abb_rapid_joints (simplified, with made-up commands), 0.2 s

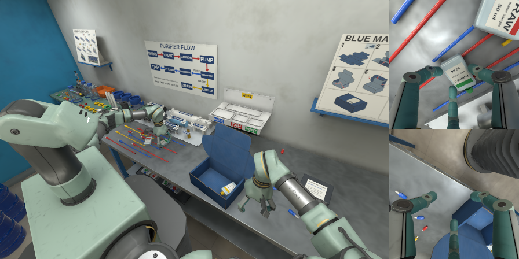R joints 80 49 -81 116 -128 109 111, 442 -208 140, 0 8 -100, -18 98 8, 74, tips 0 -46 147, 39 22 147, -39 22 147. L joints 70 60 -84 75 -124 91 78, 508 479 26, 0 0 -100, -1 100 0, 52, tips 0 39 147, 25 -18 145, -26 -18 145. Torso joints 394. Base. Camera 58 -346 784, 54 60 -59, 70 -71 -8
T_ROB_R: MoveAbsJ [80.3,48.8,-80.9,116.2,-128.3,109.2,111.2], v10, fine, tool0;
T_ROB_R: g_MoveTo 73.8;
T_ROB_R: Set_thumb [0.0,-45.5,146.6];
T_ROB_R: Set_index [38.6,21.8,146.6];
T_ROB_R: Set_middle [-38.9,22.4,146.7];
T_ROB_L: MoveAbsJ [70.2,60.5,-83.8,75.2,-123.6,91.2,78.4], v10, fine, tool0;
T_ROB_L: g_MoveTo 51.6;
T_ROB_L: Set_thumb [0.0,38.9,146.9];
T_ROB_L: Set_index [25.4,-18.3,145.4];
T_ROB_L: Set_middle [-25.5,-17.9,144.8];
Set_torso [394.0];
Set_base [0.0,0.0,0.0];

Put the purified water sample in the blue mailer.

T_ROB_R: MoveAbsJ [80.3,48.9,-80.9,116.3,-128.3,109.2,111.3], v10, fine, tool0;
T_ROB_R: g_MoveTo 74.1;
T_ROB_R: Set_thumb [0.0,-45.3,146.6];
T_ROB_R: Set_index [38.4,21.8,146.3];
T_ROB_R: Set_middle [-39.2,22.6,146.7];
T_ROB_L: MoveAbsJ [77.7,62.9,-84.7,79.6,-125.2,99.8,76.5], v200, fine, tool0;
T_ROB_L: g_MoveTo 36.0;
T_ROB_L: Set_thumb [0.0,24.5,143.6];
T_ROB_L: Set_index [17.1,-9.6,141.8];
T_ROB_L: Set_middle [-18.2,-10.6,141.7];
